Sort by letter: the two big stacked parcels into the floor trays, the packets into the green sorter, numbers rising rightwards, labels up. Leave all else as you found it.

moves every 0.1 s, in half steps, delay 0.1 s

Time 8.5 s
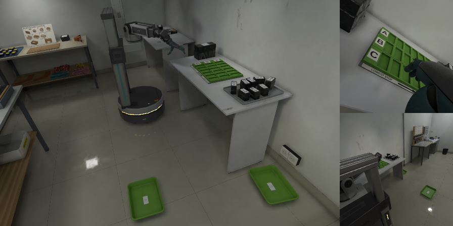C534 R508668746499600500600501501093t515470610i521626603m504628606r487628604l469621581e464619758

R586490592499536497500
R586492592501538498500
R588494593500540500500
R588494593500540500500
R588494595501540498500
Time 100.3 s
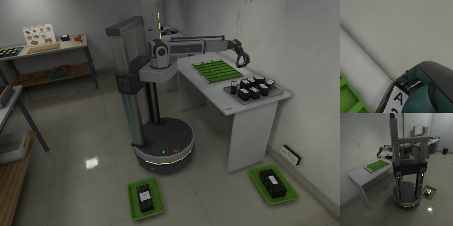C534 R651685699500600500587500549086t515496622i522598621m504598623r488597619l472593603e605633674

R447500619502514501500
R447502621502514501500
R445504620502512501500
R445506619502510501500
R447508619502510501500
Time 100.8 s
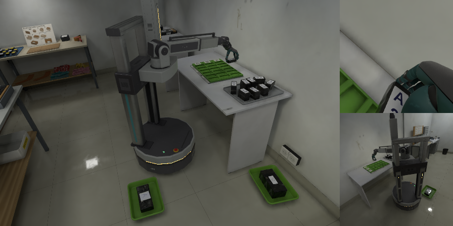C534 R636685732500600500592500538086t515496622i522598621m504598623r488597619l472593603e591633705

R447512619500512500500
R447516615500510500500
R449524607502508501500
R457534591502508501500
R472538562
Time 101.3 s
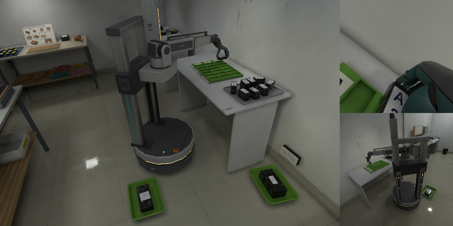C534 R622690764500600500596500529086t515496622i522598621m504598623r488597619l472593603e578637735

R487534531t501513501r500497501
R497520509
R500506500
hold
Rr500499500
